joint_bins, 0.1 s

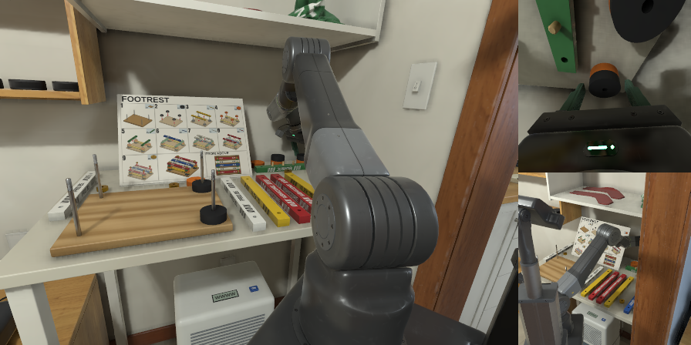R joints 48 64 41 -22 65 -110, 453 -651 41, -14 -37 -92, 94 -34 0, 74. Torso joints 431. Base. Camera 12 324 286, 54 -79 -30, -82 -58 4

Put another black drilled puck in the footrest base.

128 128 128 128 128 128 171 128 128 128 128
